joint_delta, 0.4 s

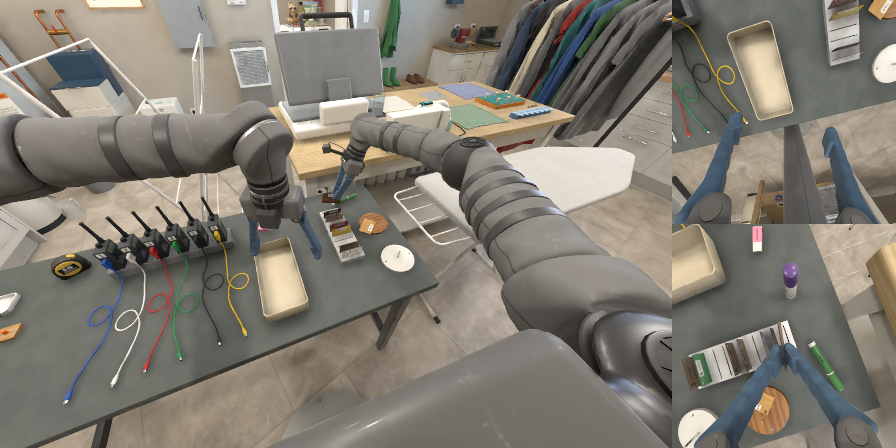R joints 87 29 -100 46 141 -85 136, 709 -241 104, 5 36 -93, 99 -16 -1, 0. L joints 104 16 -95 108 -109 103 -144, 415 -22 232, 0 0 -100, -39 -92 0, 124. Camera 96 -26 628, 65 -23 -72, -33 -94 0

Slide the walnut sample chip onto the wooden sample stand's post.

R470601537601539603575500
